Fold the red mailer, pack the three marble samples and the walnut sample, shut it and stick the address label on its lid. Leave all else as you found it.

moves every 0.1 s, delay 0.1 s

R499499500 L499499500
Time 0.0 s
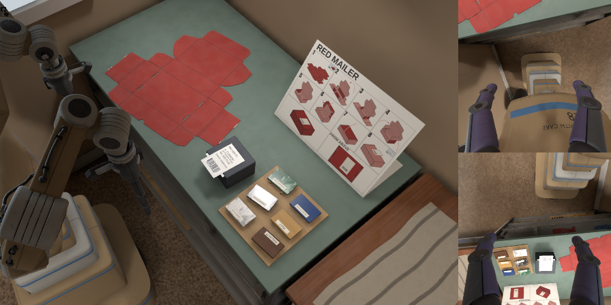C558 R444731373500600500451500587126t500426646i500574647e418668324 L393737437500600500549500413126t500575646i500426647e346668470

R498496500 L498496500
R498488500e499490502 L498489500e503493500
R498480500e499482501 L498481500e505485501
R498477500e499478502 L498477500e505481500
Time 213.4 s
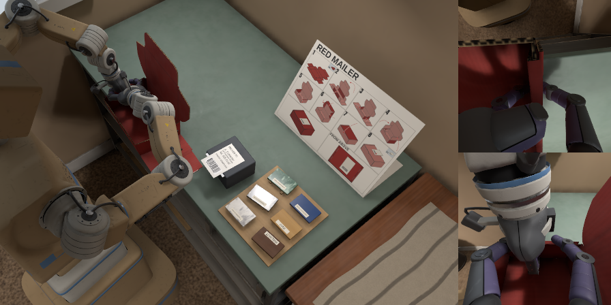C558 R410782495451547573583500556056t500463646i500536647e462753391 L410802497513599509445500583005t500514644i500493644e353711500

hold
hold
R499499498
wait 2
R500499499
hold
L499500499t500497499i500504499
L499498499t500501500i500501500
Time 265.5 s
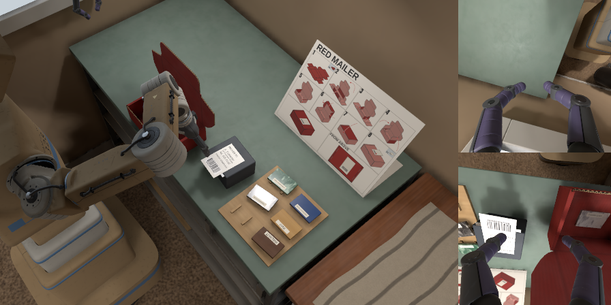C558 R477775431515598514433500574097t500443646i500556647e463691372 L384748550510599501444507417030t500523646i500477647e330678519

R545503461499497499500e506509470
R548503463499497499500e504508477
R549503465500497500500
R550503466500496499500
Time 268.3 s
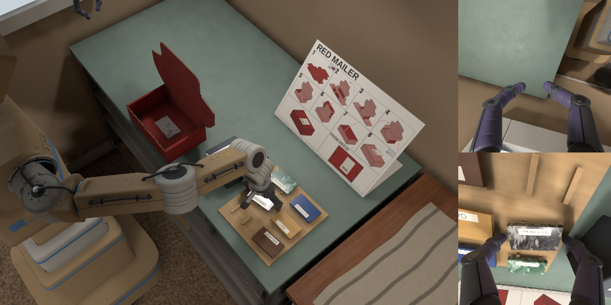C558 R527800399513598516423500564097t500443646i500556647e471715362 L384748550510599501444507417030t500523646i500477647e330679519

R499498499
hold
hold
Rt500504500i500496500
hold
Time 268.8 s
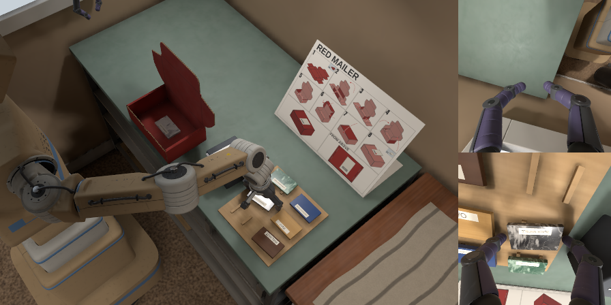C558 R527800399513598516423500564096t500443646i500556647e471715362 L384748550510599501444507417030t500523646i500477647e330679519

Ri500496500
Rt500503500i500495500
hold
Rt500503500i500495500
Rt500503500i500500499
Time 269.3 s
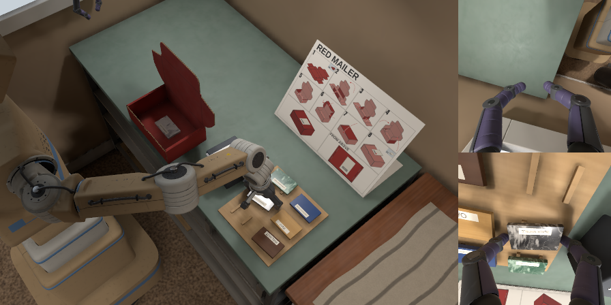C558 R527800399513598516423500564086t500448646i500550647e471715362 L384748550510599501444507417030t500523646i500477647e330679519

Ri500501500
Rt500499500i500498500
Rt500512500i500478499
Rt500526497i500458492
Rt500537493i500448484
Ri500450485
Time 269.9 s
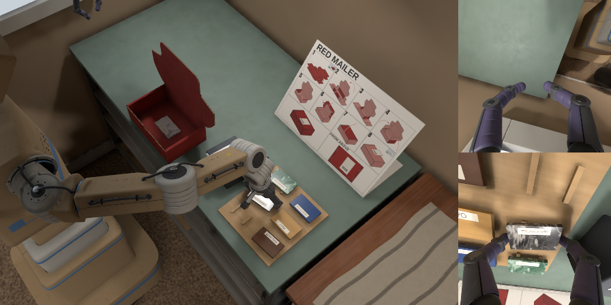C558 R527800399513598516423500564078t500451646i500546646e471715362 L384748550510599501444507417030t500523646i500477647e330679519

Rt500539492i500448483
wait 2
R493473503501500500500
R487448507502501500500
R476444514502502500500
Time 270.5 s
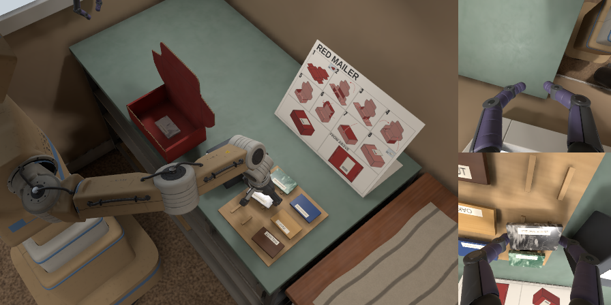C558 R526792400513598517423499564078t500451646i500546646e471713361 L384748550510599501444507417030t500523646i500477647e330679519

R466452521503503500500
R457464528502503500500
R452477532500503501500e495482504
R448487534499503501500e495481515
